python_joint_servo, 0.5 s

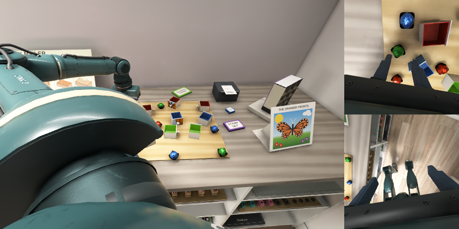R joints 127 31 -97 98 -57 98 -113, 403 -106 351, 0 0 -100, 0 -100 0, 110. L joints 75 115 -93 98 95 -73 32, 208 624 77, 0 -1 -100, 77 -64 1, 44. Torso joints 369. Base. Head 57 40. Camera 76 71 506, 42 64 -65, 84 -55 0
right.servo_j([2.208, 0.543, -1.688, 1.708, -1.002, 1.710, -1.967])
right.gripper.move(0.110)
left.servo_j([1.315, 2.008, -1.624, 1.709, 1.651, -1.274, 0.557])
left.gripper.move(0.044)
torso.move(0.369)
base.move(0.000, 0.000, 0.000)
head.move(0.988, 0.705)

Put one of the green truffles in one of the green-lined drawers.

left.servo_j([1.312, 1.999, -1.649, 1.667, 1.657, -1.247, 0.521])
head.move(0.987, 0.705)
